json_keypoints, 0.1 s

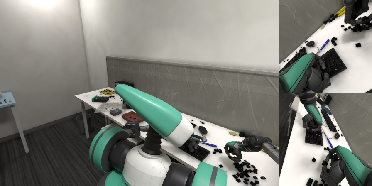R 551 -265 84, 1 0 -100, 71 70 1, 3, tips 18 33 106, 18 60 108, 7 44 65, -10 42 58, -22 41 52. L 554 -64 44, -1 0 -100, -97 22 1, 4, tips 18 -33 107, 18 -58 107, 7 -45 64, -10 -42 58, -22 -41 52. Base. Camera -265 -215 702, 78 54 -33, 57 -82 -1
{"right": {"points": [550.2, -265.4, 203.7, 543.1, -273.3, 83.6, 559.8, -256.9, 83.8], "thumb": [18.4, 33.5, 106.4], "index": [18.2, 59.6, 107.5], "middle": [6.8, 44.3, 64.8], "ring": [-10.3, 42.3, 57.7], "little": [-21.7, 41.0, 52.4]}, "left": {"points": [556.0, -63.1, 164.3, 542.7, -60.9, 44.4, 566.0, -66.2, 44.1], "thumb": [17.7, -32.5, 106.8], "index": [18.5, -58.3, 107.1], "middle": [6.7, -44.5, 64.2], "ring": [-9.7, -42.4, 57.6], "little": [-21.8, -41.2, 52.1]}, "base": [0.0, 0.0, 0.000]}

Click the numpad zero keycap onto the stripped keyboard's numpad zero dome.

{"right": {"points": [550.5, -257.3, 204.2, 543.8, -263.2, 84.1, 559.7, -251.0, 84.3], "thumb": [18.1, 37.6, 104.3], "index": [18.5, 55.8, 105.7], "middle": [6.8, 44.3, 64.7], "ring": [-10.4, 42.5, 57.5], "little": [-21.2, 40.6, 52.7]}, "left": {"points": [561.4, -65.4, 145.7, 546.7, -63.0, 26.3, 566.2, -67.5, 25.4], "thumb": [17.5, -35.3, 105.0], "index": [19.3, -54.3, 105.0], "middle": [6.7, -44.6, 64.2], "ring": [-9.8, -41.7, 57.5], "little": [-21.2, -40.4, 52.7]}}
